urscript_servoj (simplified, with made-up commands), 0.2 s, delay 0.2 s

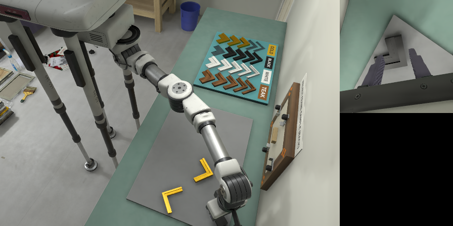R joints 25 97 97 29 81 93 -8, 793 -448 59, 0 0 -100, -71 -71 0, 48. Torso joints 600. Base. Camera 721 -730 896, -22 58 -79, 93 36 0
servoj([0.4296, 1.6919, 1.6919, 0.5048, 1.4053, 1.6208, -0.1456])
rq_move(144)
set_torso([0.600])
set_base([0.000, 0.000, 0.0000])

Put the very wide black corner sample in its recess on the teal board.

servoj([0.4493, 1.6642, 1.6994, 0.4672, 1.4137, 1.5976, -0.1282])
